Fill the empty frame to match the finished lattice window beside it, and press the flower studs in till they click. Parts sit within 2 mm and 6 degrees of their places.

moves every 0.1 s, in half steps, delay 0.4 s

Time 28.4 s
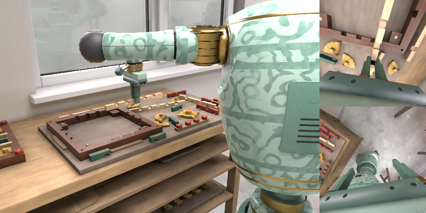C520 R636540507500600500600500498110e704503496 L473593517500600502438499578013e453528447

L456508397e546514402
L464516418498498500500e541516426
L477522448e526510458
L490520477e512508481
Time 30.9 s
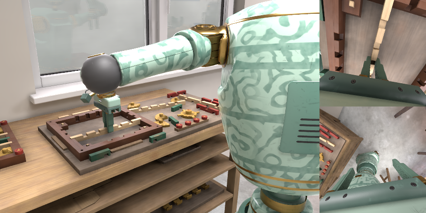C520 R636540507500600500600500498110e704503496 L453605473500600501437500578013e467538402

hold
hold
L502494498e502504498
L502482498e502498496
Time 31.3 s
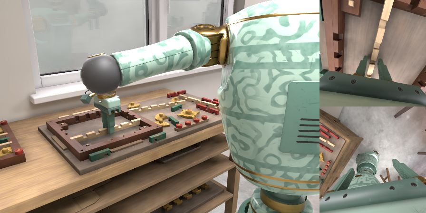C520 R636540507500600500600500498110e704503496 L453606473500600501437500578030e467538403

L504470504e498492502
L509460515500502500500
L525462537500504500500
L544472565500506500500e464478561
L558484586498508500500e456488586
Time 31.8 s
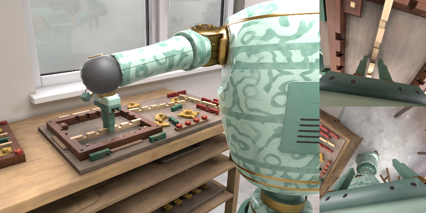C520 R636540507500600500600500498110e704503496 L454603473500600501437500578030e467538402

L565492599500508500500e456488606
L568498605500508500500e460486619
L570500605500510500500e471486630
L570500605502510500500
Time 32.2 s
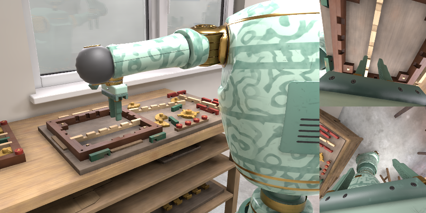C520 R636540507500600500600500498110e704503496 L461596484500600501440500580030e463534409

L570498607502508498500
L568498607500508498500
L568498605502510500500
L565504599502508500500e531486617
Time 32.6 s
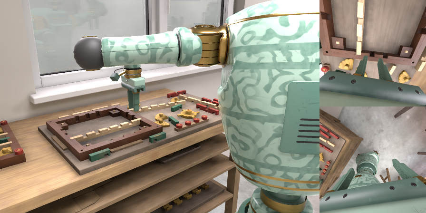C520 R636540507500600500600500498110e704503496 L475596507500600500446500584030e454531435

L554512584502506500500e535488600
L538516560502506498500
L519520530
L505516511
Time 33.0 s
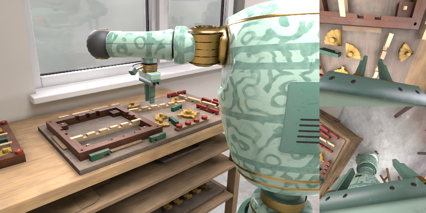C520 R636540507500600500600500498110e704503496 L490596530500600500452500588030e456528464

hold
hold
hold
L498512502
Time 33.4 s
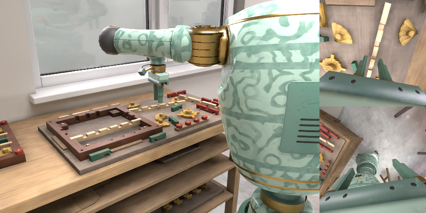C520 R636540507500600500600500498110e704503496 L497600541501600500454500589030e461527480

L498524502502500502500
L500528502
L500528500
L500518498
L500508498500500500470
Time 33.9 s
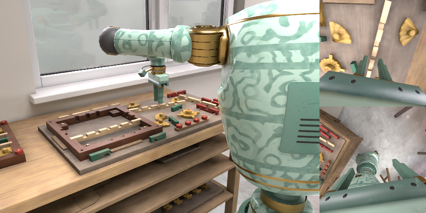C520 R636540507500600500600500498110e704503496 L497601541501600501454500589030e462527481

hold
hold
hold
L500498500
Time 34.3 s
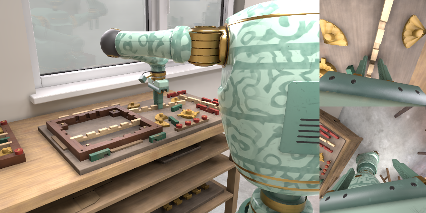C520 R636540507500600500600500498110e704503496 L497607542500600501454499589030e462529482

L500488500
L500474498
L496460496
L487450489
L465450468500496500500
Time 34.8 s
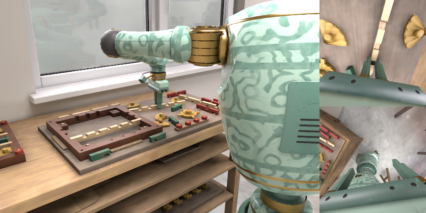C520 R636540507500600500600500498110e704503496 L497607542500600501454499589013e462529482

L443458448500494500500
L422476430498492500500
L409490421498492500500
L406498417500490500500
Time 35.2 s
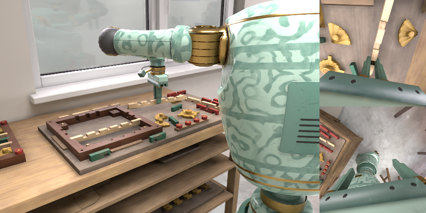C520 R636540507500600500600500498110e704503496 L496599541500600501454499589013e461527479

L404500414500490500500
L404500414498490500500
L404500414498490502500e505514402
L404500416498490502500e511520409
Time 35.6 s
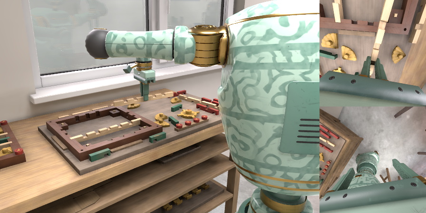C520 R636540507500600500600500498110e704503496 L480593527500600501450499586013e454528459

L407502419500490500500
L419508428500492500500
L433516441498492502500
L459520466
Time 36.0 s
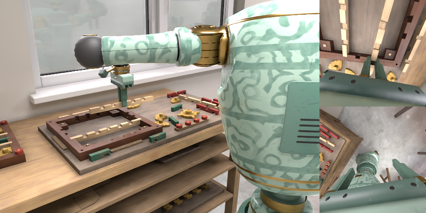C520 R636540507500600500600500498110e704503496 L459593508500600501443499582013e454531435

L483522484
L496514496
hold
L500498500
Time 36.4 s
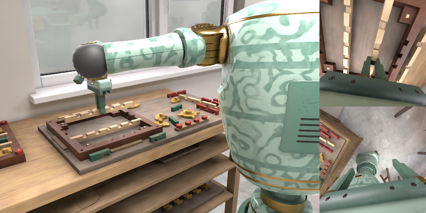C520 R636540507500600500600500498110e704503496 L442595492500600501438500578013e457533421

hold
hold
L500502500502500498500
L500506500502500496500e502512496
L500508500
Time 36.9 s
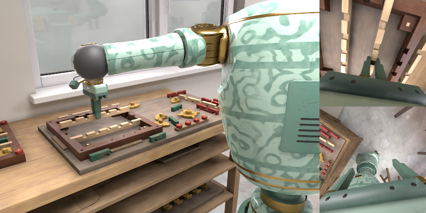C520 R636540507500600500600500498110e704503496 L440598490500600500437500578013e458534420

L500508500
L500504498
L498502496
L498506498
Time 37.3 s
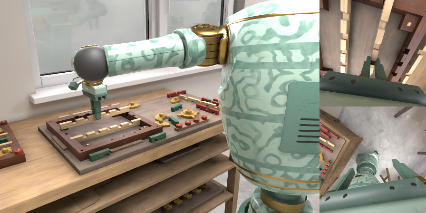C520 R636540507500600500600500498110e704503496 L440599490501600501437500578013e458535420

L498510500500500502500
L500516500498500504500
L500518500
L500516500
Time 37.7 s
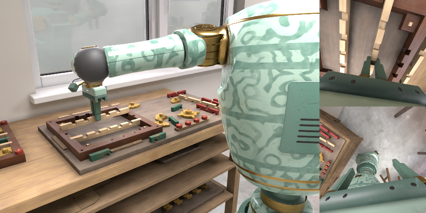C520 R636540507500600500600500498110e704503496 L439600490501600501437500578013e458535420

L500512500
L500506500
hold
R500500500 L500502498
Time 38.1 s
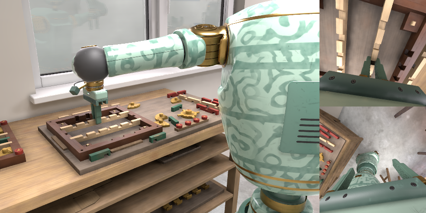C520 R636540507500600500600500498110e704503496 L439604490499600500437500578013e458535421

hold
L500502498500500500517
hold
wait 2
L500496500
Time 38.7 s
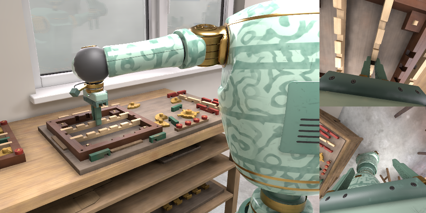C520 R636540507500600500600500498110e704503496 L439605490499600500437499578013e458536421

L500488500
L500478502
L495466510
L488460523
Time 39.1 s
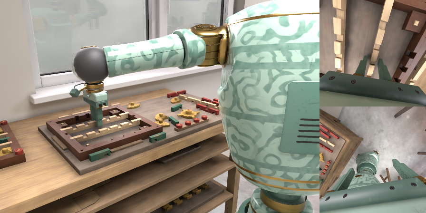C520 R636540507500600500600500498110e704503496 L439606490500600500437499578030e458536421

L471466549e483496553
L455476576
L445486595
L444496601
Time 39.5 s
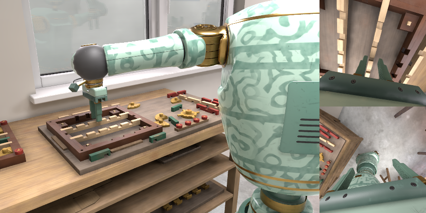C520 R636540507500600500600500498110e704503496 L439600491500600500437499578030e457534421

L449504590
L459512570
L474516542
L488518517
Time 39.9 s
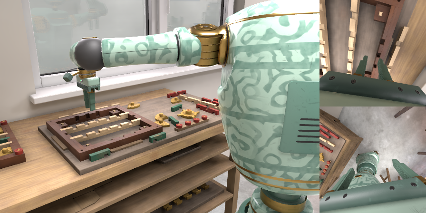C520 R636540507500600500600500498110e704503496 L428596508500600500437500578030e454532438

L496512504
hold
hold
hold
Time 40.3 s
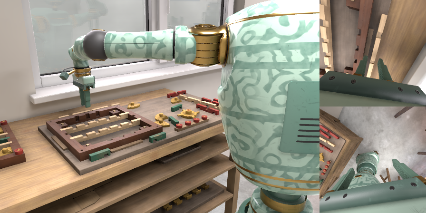C520 R636540507500600500600500498110e704503496 L421598521500600500437500578030e454528458

hold
L500510498500500498500
L502520498
L502524500
L500522498
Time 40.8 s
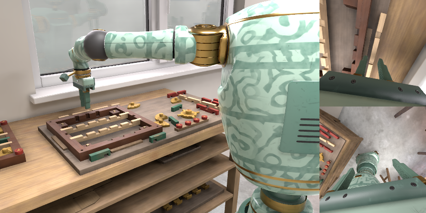C520 R636540507500600500600500498110e704503496 L421599521499600500437499578030e454528459

L500514498
L500508500500500500470
hold
hold
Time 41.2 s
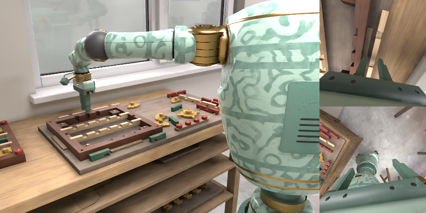C520 R636540507500600500600500498110e704503496 L421604521500600500438500578030e455529460

hold
L500496498
L500486498
L500472500
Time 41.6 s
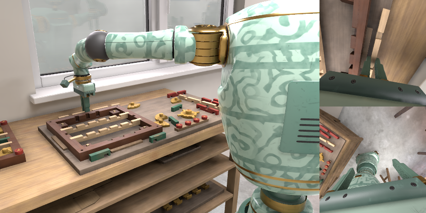C520 R636540507500600500600500498110e704503496 L421605521500600500438500578013e455529461

L502458496502504500500
L503448486500512500500
L509450467500534500500
L517460445500556500500
L521476428500574500500e500520414
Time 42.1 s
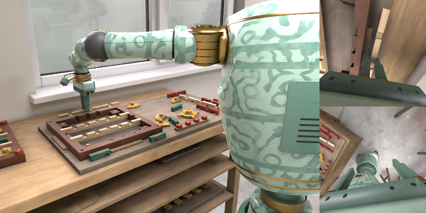C520 R636540507500600500600500498110e704503496 L421602521500600500438500578013e455529460

L524490418500584500500e505530410
L526498414498590500500e511534409
L528500414498590500500
L528502414500590498500
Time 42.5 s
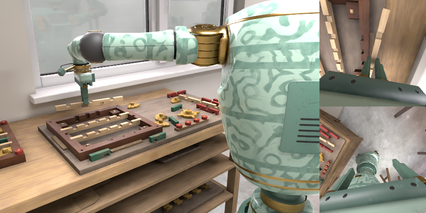C520 R636540507500600500600500498110e704503496 L423593515500600501459499591013e453529449

L526502416500588498500e528534418
L523508426498578500500e528536434
L520518440498564500500
L514524461498540498500
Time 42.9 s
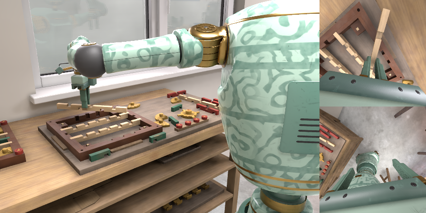C520 R636540507500600500600500498110e704503496 L429591497499600501522500597013e456536429

L506522482500518498500
L502512496500506500500
L500504498
hold
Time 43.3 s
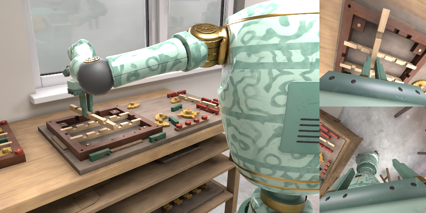C520 R636540507500600500600500498110e704503496 L434593481499600501572500569013e462543414

hold
hold
hold
L500502500502500500500
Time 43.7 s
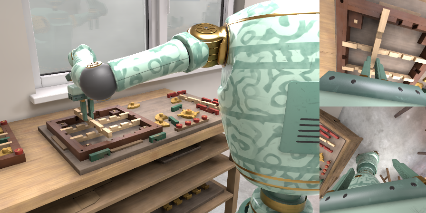C520 R636540507500600500600500498110e704503496 L434596479500600500578500563013e463544412

L500506500504502502500
L500508500
L500508498
L502506498
L502504496
L502506496500500500500
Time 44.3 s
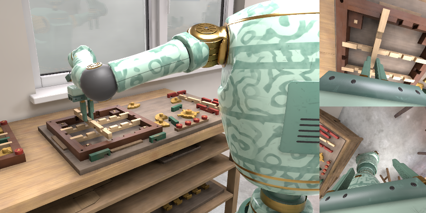C520 R636540507500600500600500498110e704503496 L434597479499600502578500562013e463545411

L500510498498500500500
L500516500498500498500e499508506
L498518500498500498500e499510508
L500516500e499508506
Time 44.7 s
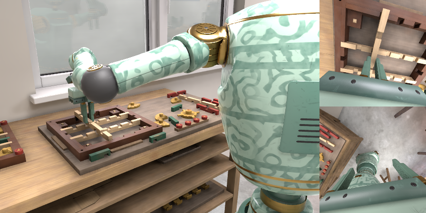C520 R636540507500600500600500498110e704503496 L435599478499600502578500562013e464546411

L500512500e502508500
L500508500
hold
hold
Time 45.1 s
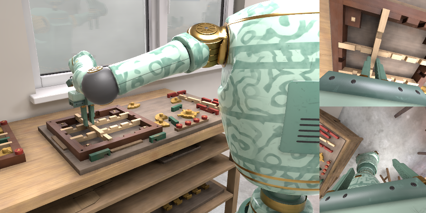C520 R636540507500600500600500498110e704503496 L435602478500600501578499563013e464547412

hold
L500500500500500500517
hold
hold
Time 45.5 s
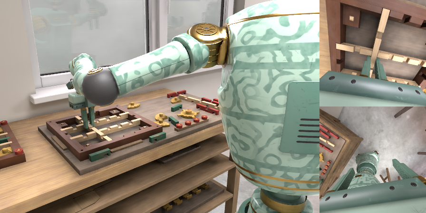C520 R636540507500600500600500498110e704503496 L435604478500600500578500562013e464548412

hold
L500492500
L502482500
L515472508
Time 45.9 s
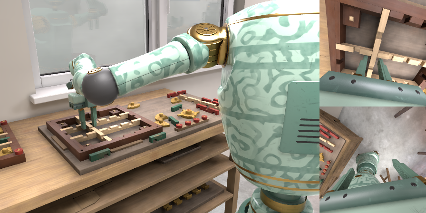C520 R636540507500600500600500498110e704503496 L435604479500600500578500562030e464548412

L536464524
L560466542500498500500e486478517
L587480561e481480534
L604492570500498500500e475476552
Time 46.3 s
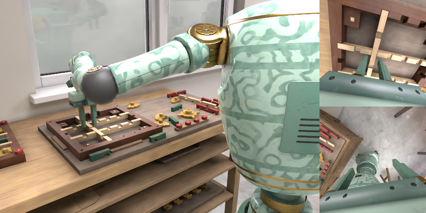C520 R636540507500600500600500498110e704503496 L435601479500600500578500563030e464547412

L609496575500498500500e472470566
L611498577e472468582
L611500575500498498500e476468598
L609500575
